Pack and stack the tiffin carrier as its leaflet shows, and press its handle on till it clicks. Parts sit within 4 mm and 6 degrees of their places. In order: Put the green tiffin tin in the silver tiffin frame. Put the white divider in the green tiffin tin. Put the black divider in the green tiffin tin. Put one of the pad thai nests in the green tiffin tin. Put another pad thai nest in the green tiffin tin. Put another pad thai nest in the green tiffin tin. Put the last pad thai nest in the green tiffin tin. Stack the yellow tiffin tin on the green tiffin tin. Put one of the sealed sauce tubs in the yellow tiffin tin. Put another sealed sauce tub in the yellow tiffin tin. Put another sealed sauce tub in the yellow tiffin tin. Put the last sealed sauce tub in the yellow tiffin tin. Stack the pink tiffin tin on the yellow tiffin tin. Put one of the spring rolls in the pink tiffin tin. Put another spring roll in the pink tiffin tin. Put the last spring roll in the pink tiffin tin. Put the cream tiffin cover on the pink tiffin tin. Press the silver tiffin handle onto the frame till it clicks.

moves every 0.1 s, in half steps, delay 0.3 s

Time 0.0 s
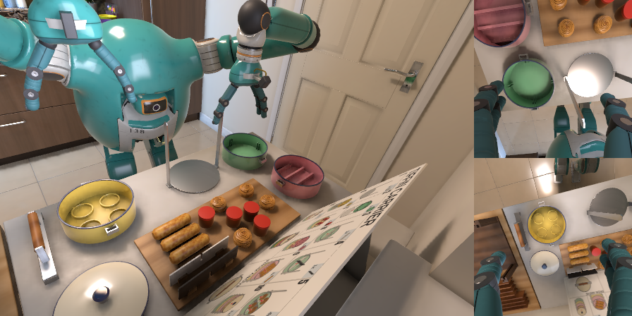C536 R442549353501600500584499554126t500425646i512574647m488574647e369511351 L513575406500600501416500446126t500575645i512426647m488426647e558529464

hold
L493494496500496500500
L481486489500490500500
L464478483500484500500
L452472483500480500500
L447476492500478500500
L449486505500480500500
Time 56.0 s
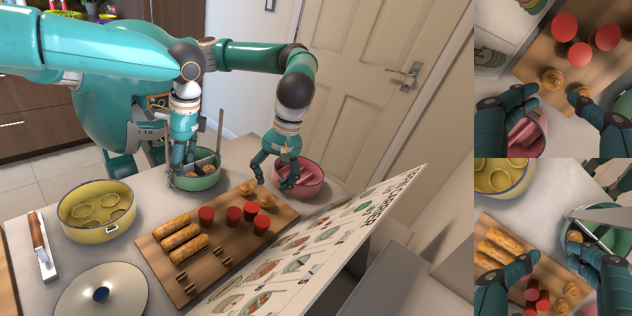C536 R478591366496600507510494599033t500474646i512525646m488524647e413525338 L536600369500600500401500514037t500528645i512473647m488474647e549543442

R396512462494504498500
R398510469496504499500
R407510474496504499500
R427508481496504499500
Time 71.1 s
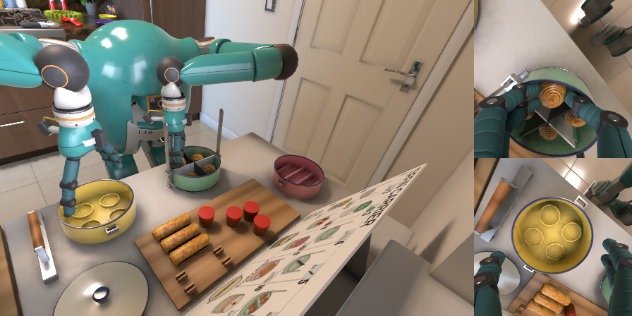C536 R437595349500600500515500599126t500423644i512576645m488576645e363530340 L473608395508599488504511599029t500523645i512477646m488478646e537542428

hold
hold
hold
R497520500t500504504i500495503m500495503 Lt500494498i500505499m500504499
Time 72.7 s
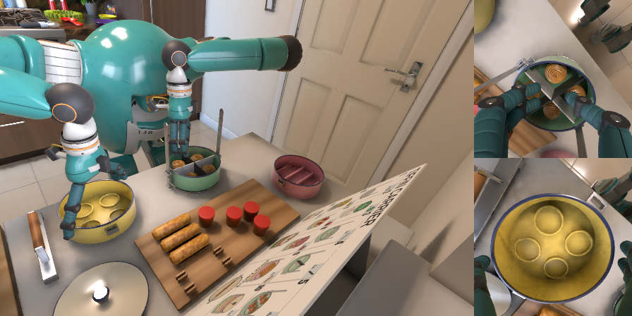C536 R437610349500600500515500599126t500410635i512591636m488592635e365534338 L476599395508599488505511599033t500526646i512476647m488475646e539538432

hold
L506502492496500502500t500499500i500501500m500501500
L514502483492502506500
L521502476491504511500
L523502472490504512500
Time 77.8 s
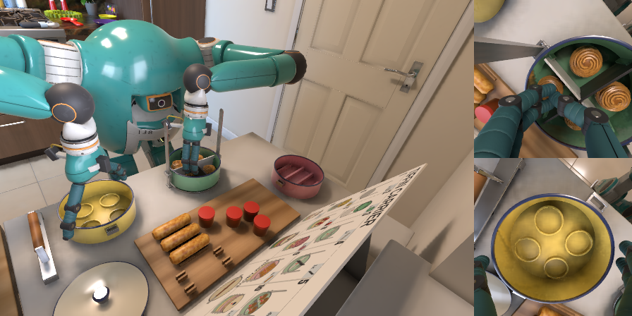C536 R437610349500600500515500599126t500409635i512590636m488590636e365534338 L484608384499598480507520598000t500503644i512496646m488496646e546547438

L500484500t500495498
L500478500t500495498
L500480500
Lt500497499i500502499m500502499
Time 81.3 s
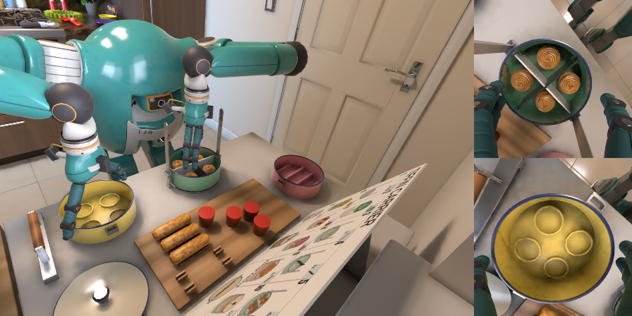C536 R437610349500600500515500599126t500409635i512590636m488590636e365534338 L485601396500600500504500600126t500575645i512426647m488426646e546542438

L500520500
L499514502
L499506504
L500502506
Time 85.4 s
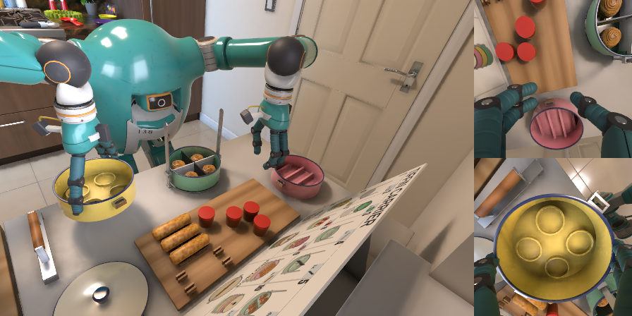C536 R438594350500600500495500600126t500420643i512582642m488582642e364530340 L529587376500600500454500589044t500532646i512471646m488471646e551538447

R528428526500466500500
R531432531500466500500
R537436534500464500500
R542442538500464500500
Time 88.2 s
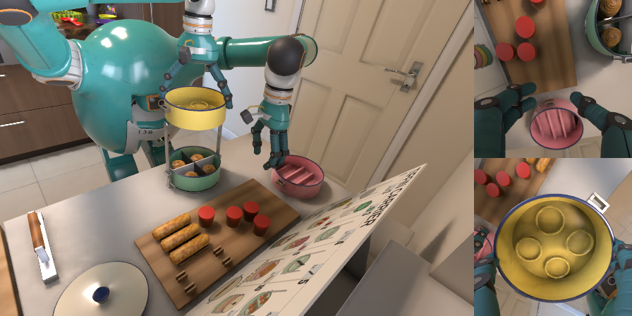C536 R484562393500600499401501516126t500420643i512582642m488582642e423512350 L529587376500600500455500589046t500532646i512470647m488469647e551537447

R500564500
R500578500
R498580499t500539509m500472509
R498572499e509528489
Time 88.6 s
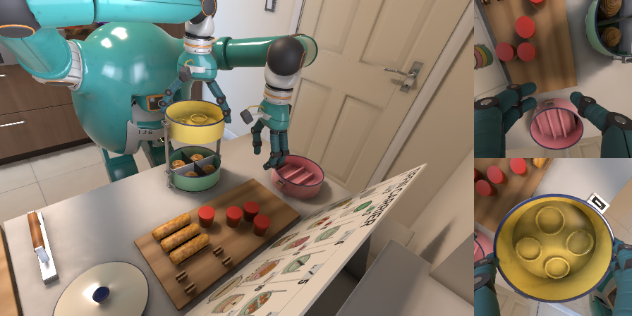C536 R484572393500600499401500516126t500420643i512582642m488582642e425516348 L529587376500600500455500589046t500532646i512470647m488469647e551537447

R499554502e508520494
R499536502e507516495
R500524500e505512497
R500518500e504508498
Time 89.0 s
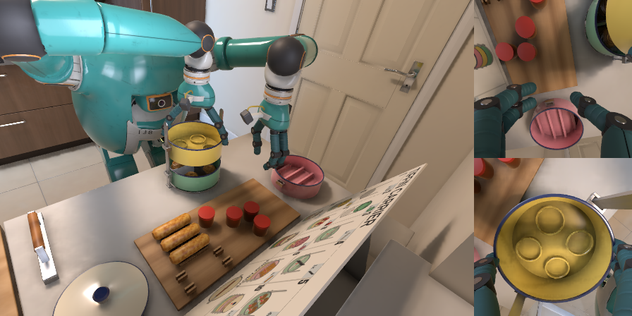C536 R484587393500600499401500516126t500420643i512582642m488582642e427523345 L529587376500600500455500589046t500532646i512470647m488469647e551537447

R499510502e501504498
hold
hold
hold
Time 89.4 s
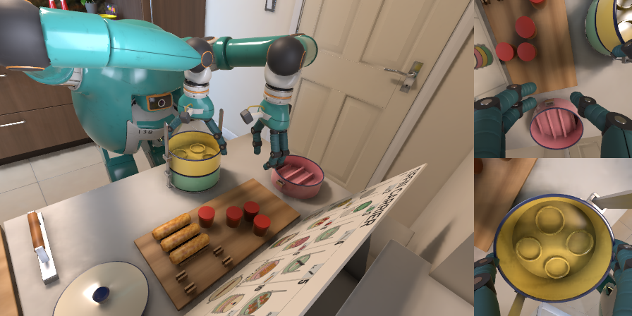C536 R484595393500600499401500516126t500420643i512582642m488582642e429526344 L529587376500600500454500589046t500532646i512470647m488469647e550537447

R500502500t500519507i500483507m500486506 L500500500500498500500
R500502500500498500500t500501500i500500501m500500501
Rt500499499i500501499m500501499
R501498498t500498498i500502498m500502498
R500488500t500497498i500502498m500502498
R500474500t500491493i500507494m500507494
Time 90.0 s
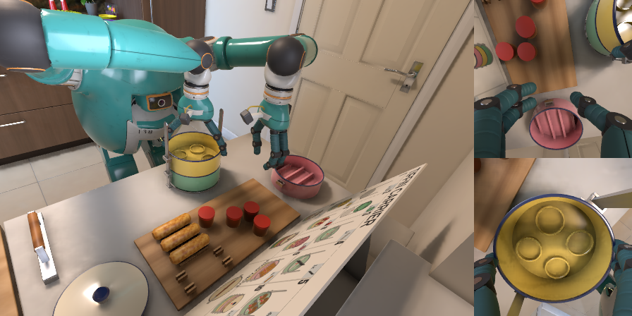C536 R483596393500600499401500515126t500419642i512583642m488583641e429526344 L529587376500600500454500589046t500532646i512470647m488469647e550537447

R500460494498502499500t500490493m500508494
R498448487t500493496i500504497m500504498
R498442472500502500500m500501500
R495444454
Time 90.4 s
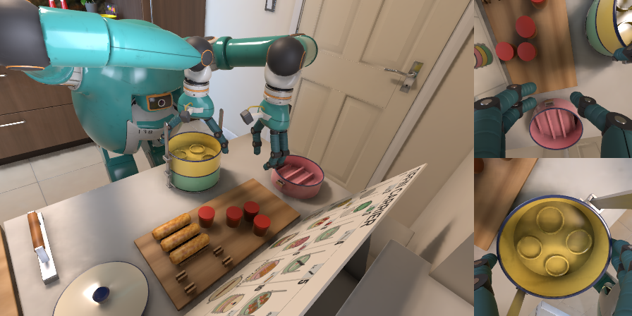C536 R484594393500600499401500515126t500416640i512586640m488586639e428525344 L529587376500600500454500589046t500532646i512470647m488469647e550537447

R494454432t500501500
R494462417500502500500e450496484
R493476405500504500500e453502484
R493488400e459510484
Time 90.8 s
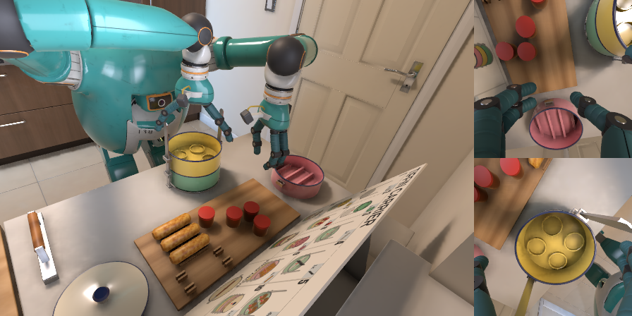C536 R483582387500600499401500516126t500408635i512591636m488591636e422521343 L529587376500600500454500589046t500532646i512470647m488469647e551537447

R494504395500502500500
R494514395499502502500 L497502497
R496520400499504502500 L485504487
R497524401 L469510474
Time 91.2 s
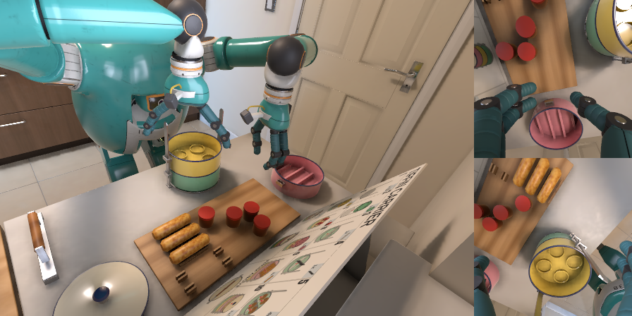C536 R482576368501600499402501518126t500409635i512591636m488591636e412522340 L529587376500600500454500589046t500532646i512470647m488469647e551537447

R499526399 L450516457
R501526399500502500500 L433520443
R502522405498504499500 L422524434
R501518415 L421524433
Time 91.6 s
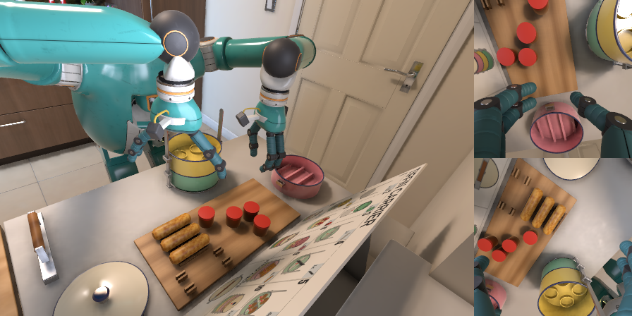C536 R481579346500600500402500520126t500409635i512591636m488591636e407527336 L526588374500600500454500589046t500532646i512470647m488469647e549538444

R502512436 L424524436
R502508457499502502500e512500502 L428522439
R501504477 L445518454
L463512469
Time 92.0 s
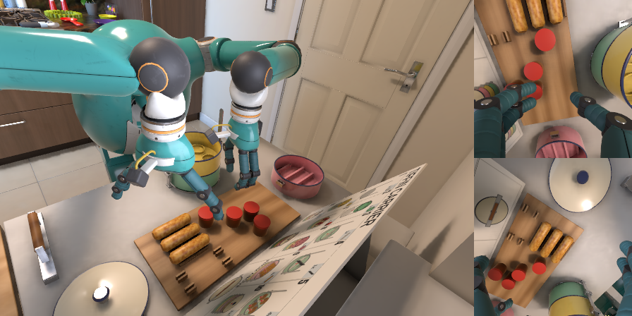C536 R481584328500600500402500521126t500409635i512591636m488591636e407532334 L513592362500600500454500589046t500532646i512470647m488469647e537540429

L484506484
L495502496
hold
L500500500
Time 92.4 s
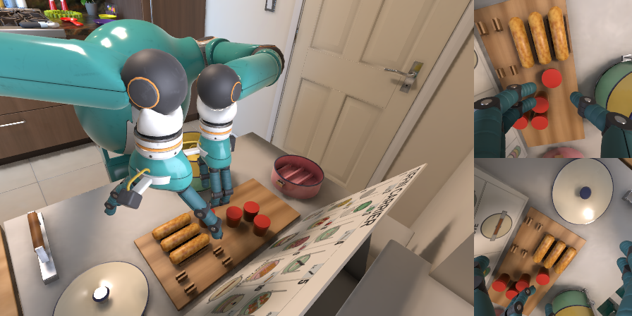C536 R482585320500600500402500522126t500409635i512591636m488591636e409532335 L498596350500600500454500589046t500532646i512470647m488469647e525543419

hold
L500504500
L500520500
L500538500
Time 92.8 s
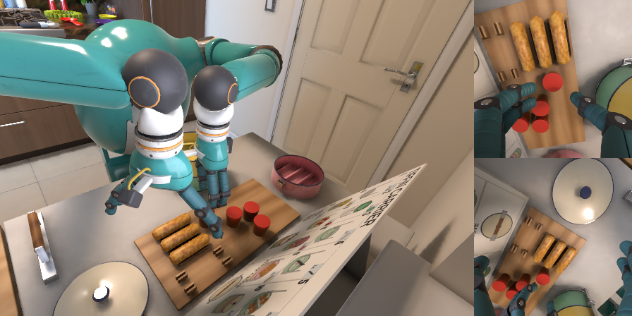C536 R482585320500600500403500522126t500409635i512591636m488591636e408532335 L498597349500600500454500589046t500532646i512470647m488469647e525543419

L500550500
L500552500500502500500
L500542500
L500530500
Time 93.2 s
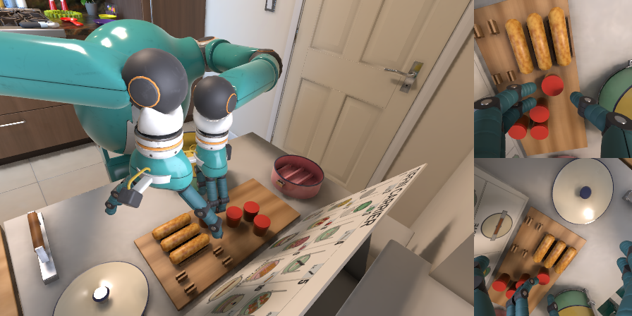C536 R482585320500600500403500522126t500409635i512591636m488591636e408532335 L498602349500600500454500589046t500532646i512470647m488469647e525545418

L500516500
hold
hold
Rt500503502i500495503m500494504 Lt500495500i500504500m500504500
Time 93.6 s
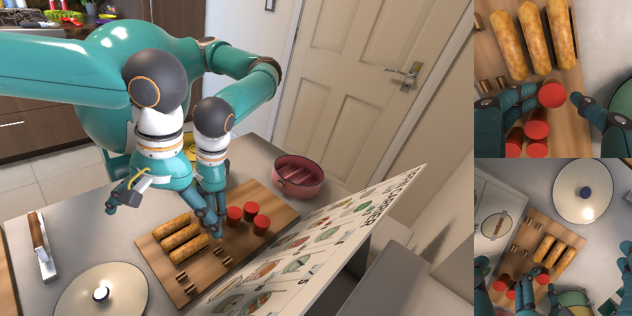C536 R482585320500600500403500522126t500409635i512591636m488591636e408532335 L498610350500600500454500589046t500532646i512470647m488469647e526550418

Rt500510507i500488508m500486509 L500500500500498500500t500494500i500505500m500505500
Rt500510508i500488508m500486509 Lt500494500i500505500m500505500
Rt500510507i500489507m500487507 L500500500500500500500t500494500i500505500m500505500
Rt500511506i500489505m500487504 Lt500498500i500501500m500501500
Rt500512504i500489503m500488502 Lt500496498i500503499m500503499
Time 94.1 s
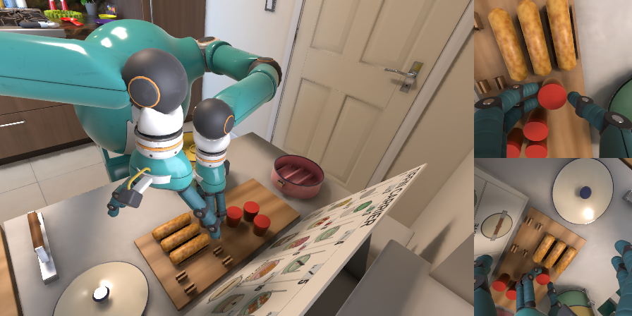C536 R482585320500600500403500522126t500414639i512584640m488583641e408532335 L498610350500600500454500589038t500528646i512473647m488473647e526550418

Ri500490502m500487501 Lt500492497i500505498m500505498
Rt500506500i500487500m500489500 Lt500491497i500507498m500506498
Rt500504500i500488500m500489500
Rt500508500i500489500m500489500 Lm500506499
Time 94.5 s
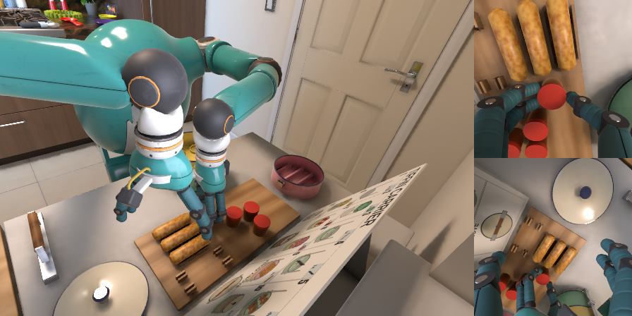C536 R482585320500600500403500522124t500428646i512570647m488567647e408532335 L498610350500600500454500589033t500525646i512475647m488475647e526550418

Rt500509500i500489500m500489500 L500496500
Rt500509500i500488500m500489500 L500492500
Rt500509500i500489500m500489500 L500490500
Rt500509500i500488500m500489500 L500488500
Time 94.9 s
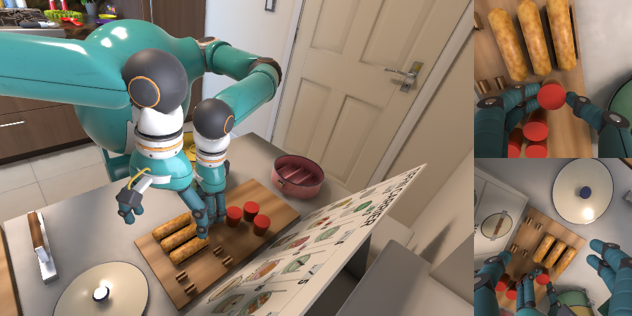C536 R482585320500600500403500522102t500436646i512556647m488553647e408532335 L498610350500600500454500589032t500524645i512475646m488476646e526550418

Rt500509500i500488500m500489500 L499474504500504500500
Rt500509500i500488500m500489500 L495458512500506500500
Rt500510500i500495500m500495500 L488438527500510500500
Rt500510500i500495500m500496500 L481422541500514500500e517450520
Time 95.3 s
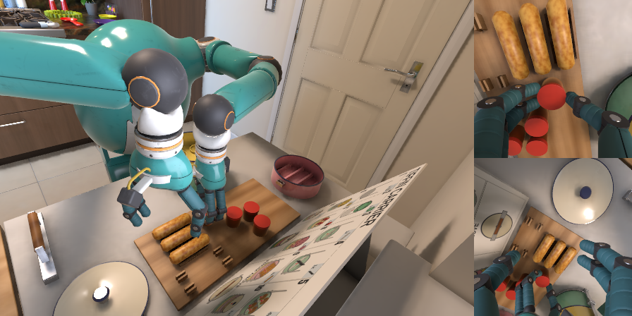C536 R482585320500600500403500522077t500447646i512542647m488540647e408532335 L498608350500600500454500589032t500524645i512475646m488476646e526549418

Rt500509500 L476416556500516500500e521442528
Rt500511500i500497500 L473420566503516500500e523450532
Rt500502499i500496499m500496499 L471432572502516501500
Rt500503499i500499499m500499499 L467446577502514501500
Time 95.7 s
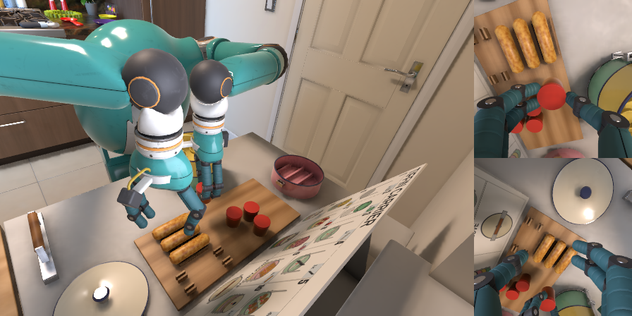C536 R482585320500600500403500522057t500459646i512534647m488533647e408532334 L495594356500600499462501593032t500524645i512475646m488476646e529542421

Rt500503499i500498500m500498500 L463464587502514501500
Rt500507499i500497500m500497500 L461482593503516500500
Rt500501500i500500501m500501500 L462504591503516500500
Rt500501500i500501500 L466518581502514501500e520498522
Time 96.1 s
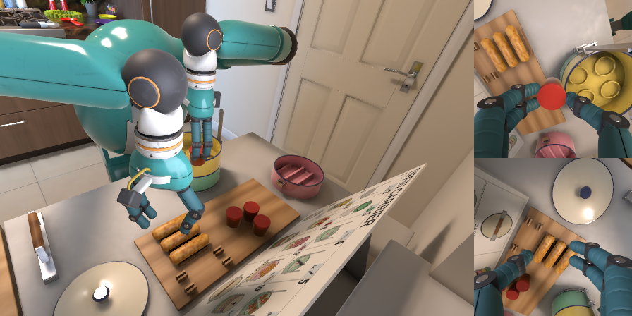C536 R482585320500600500403500522049t500464646i512530646m488530646e408532335 L489581370500600499471501596032t500524645i512475646m488476646e534533428

Ri500502500 L474524562502510501500
L482522540502508501500
L490514521
hold
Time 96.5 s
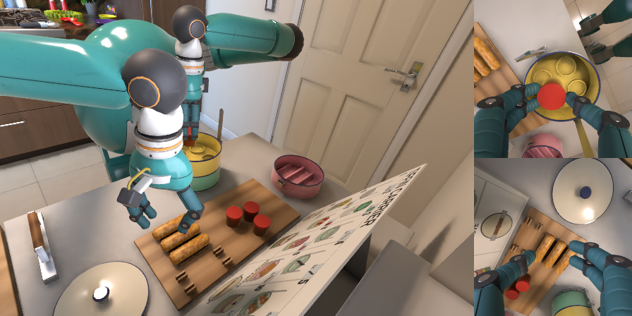C536 R482585320500600500403500522045t500468645i512530647m488530646e408532334 L481581389500600499482501598032t500524645i512475646m488476646e539531434

L500500500
hold
L498502499
L490512499
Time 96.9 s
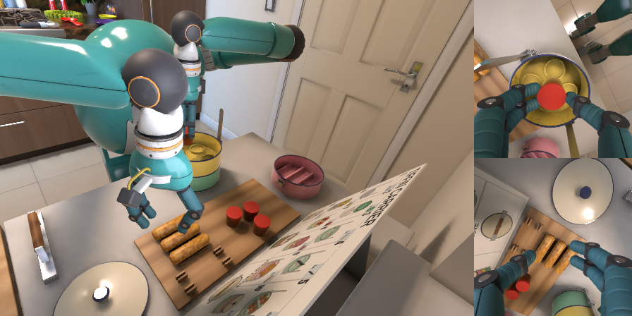C536 R482585320500600500403500522045t500468645i512531647m488531646e408532334 L479584394500600500486500599032t500524645i512475646m488476646e540532435

L480524502
L476532503
L477536502500498500500
L486536501
L494532500
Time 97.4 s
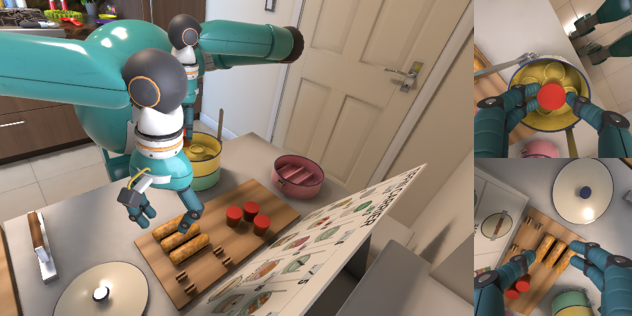C536 R482585320500600500403500522045t500468645i512531647m488531646e408532335 L477586394500600500486500599032t500524645i512475646m488476646e539533434

L500526500
L500520500
L500510500
hold
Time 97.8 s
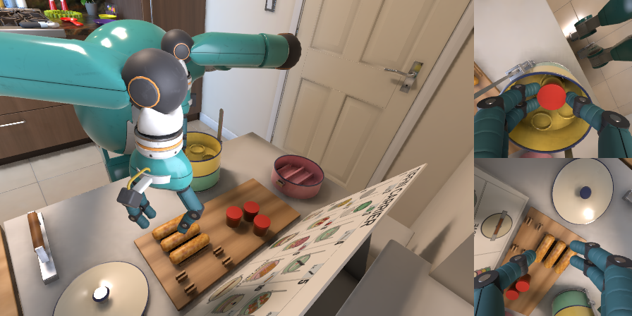C536 R482585320500600500403500522045t500468645i512531647m488531646e408532335 L474593395500600500485500599032t500524645i512475646m488476646e538537431

L500500500
hold
Lt500494499i500505499m500505499
Lt500498500i500502500m500502500
Lt500501500i500499500m500499500
Lt500502500i500498500m500498500
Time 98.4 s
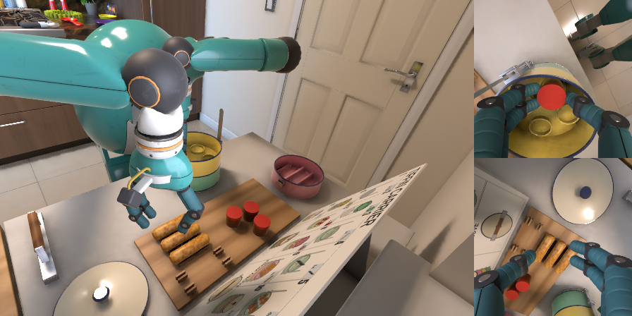C536 R482585320500600500403500522045t500468645i512531647m488531646e408532335 L474596395500600500485500599032t500524645i512475646m488476646e538538431

L500498500t500503500i500497500m500497500
L500486500
L501472498i500499500
L509460489500496500500
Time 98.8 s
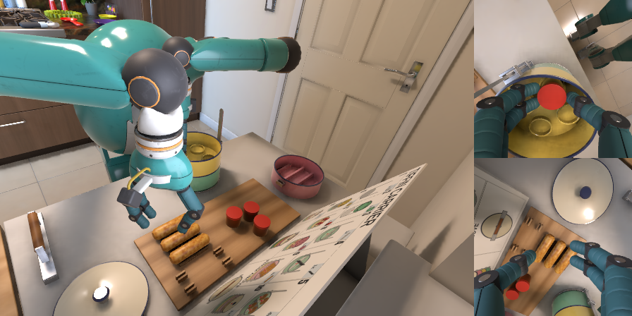C536 R482585320500600500403500522045t500468645i512531647m488531646e408532334 L474596395500600500485500599035t500526646i512474647m488474647e538538431

L520454480500490500500t500501500e498468512
L535458464500486500500e501476511
R500500500 L549466448500482500500e500488506
L561482434500478500500
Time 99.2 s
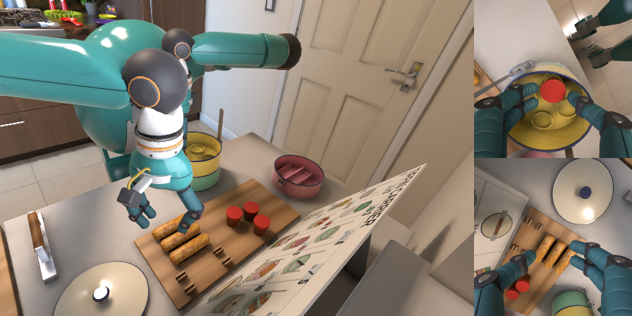C536 R482585320500600500403500522045t500468645i512531647m488531646e408532334 L474591394500600500484500599039t500528646i512472647m488472647e538536431

L568498426498476499500
L573514423498476499500
L571522422498476499500
L570530423498476499500
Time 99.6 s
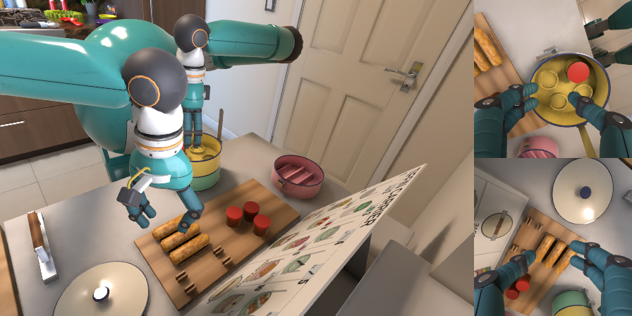C536 R482585320500600500403500522045t500468645i512531647m488531646e408532335 L484584383499600500471500596040t500529646i512472647m488472647e539533433

L569534425498476499500
L565536429498478499500
L558534434498480499500
L545528449498484499500
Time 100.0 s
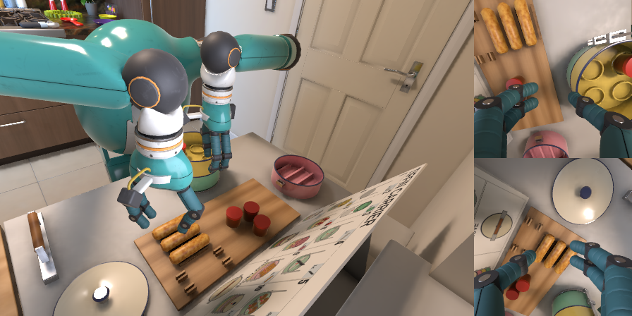C536 R482585320500600500403500522045t500468645i512531647m488531646e408532335 L500588367500600500454499589040t500529646i512472647m488472647e538537430

L530520465498488499500
L514510483
hold
L500500500
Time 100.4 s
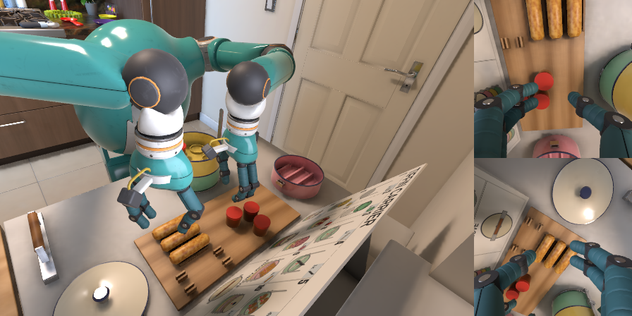C536 R482585320500600500403500522045t500468645i512531647m488531646e408532335 L511595355500600501443499582040t500529646i512472647m488472647e533542424

hold
L500504500t500503500i500497500m500497500
L500520500
L500538500
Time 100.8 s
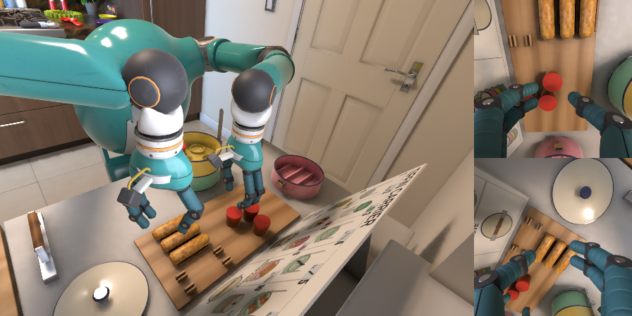C536 R482585320500600500403500522045t500468645i512531647m488531646e408532335 L514596351500600500440500580040t500529646i512472647m488472647e532543423

L500550500
L498552499e503516500
L497544500e503516500
L499530502
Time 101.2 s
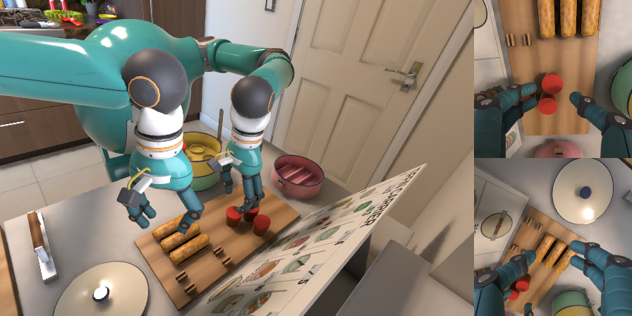C536 R482585320500600500403500522045t500468645i512531647m488531646e408532335 L514601352500600500440500580045t500532646i512470647m488470647e532546423

L502516501
hold
hold
hold
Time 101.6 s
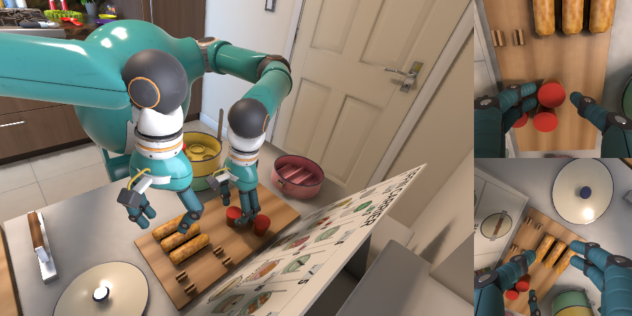C536 R482585320500600500403500522045t500468645i512531647m488531646e408533334 L514609352500600500440500580045t500532646i512469647m488470647e533549423

Lt500495500i500505500m500505500
hold
Lt500495500i500505500m500505500
Lt500495500i500505500m500505500
Lt500495500i500505500m500505500
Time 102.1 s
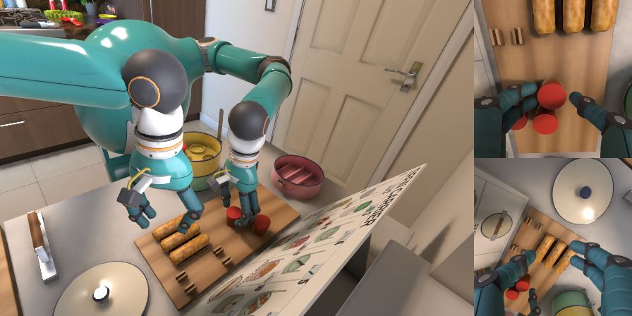C536 R482585320500600500403500522045t500468645i512531647m488531646e408532334 L514610352500600500440500580041t500530646i512471647m488472647e533550423

Lt500497499i500502499m500502499
Lt500494498i500504499m500504499
Lt500491497i500506498m500506498
L500498500
L500494500t500491497i500507498m500507498
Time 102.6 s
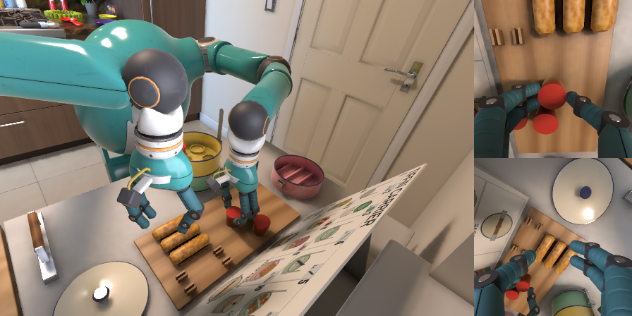C536 R482585320500600500403500522045t500468645i512531647m488531646e408533334 L514610352500600500440500580033t500526646i512475647m488476647e533550423

L498490499
L500488500
L497478503500496500500t500492498
L494460508500490500500
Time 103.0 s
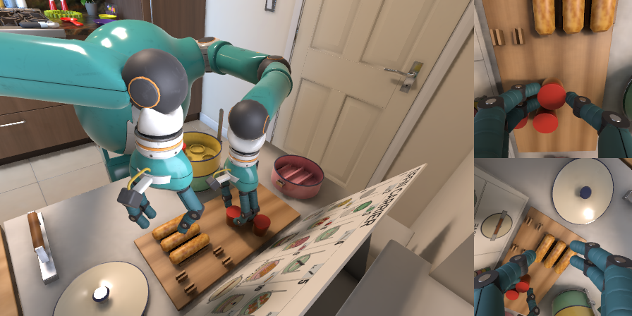C536 R482585320500600500403500522045t500468645i512531647m488531646e408533334 L514610352500600500440500580032t500524645i512475646m488476646e533550423

L483440517500484500500
L472422534500476500500
L462414549500472500500
L454418561500470500500
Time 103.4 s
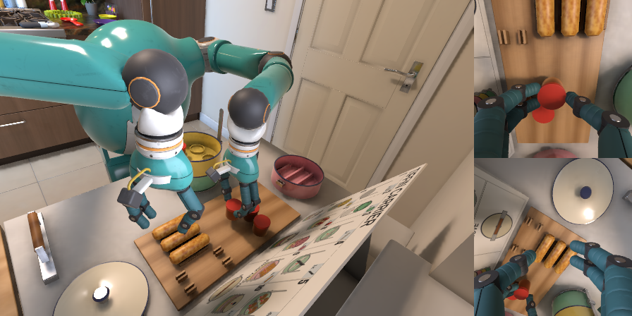C536 R482585320500600500403500522045t500468645i512531647m488531646e408533334 L513605352500600500437500578032t500525645i512475646m488476646e533547424

L448432571502470501500
L446446583502470501500e520456538
L445464590502470501500e522460542
L444482597502468501500
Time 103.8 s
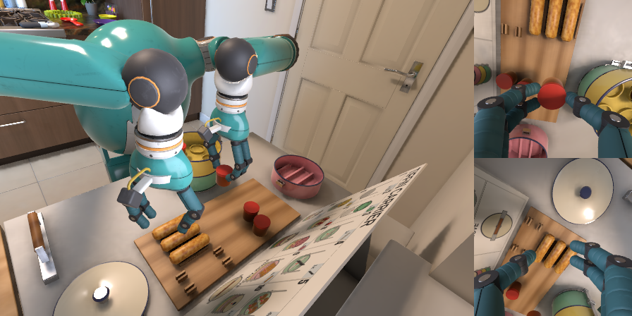C536 R482585320500600500403500522045t500468645i512531647m488531646e408533334 L504586364501600499421501562032t500525645i512476646m488476646e536537429

L447502597502470501500
L451514592502472501500
L458522577502476501500
L469520558502482501500
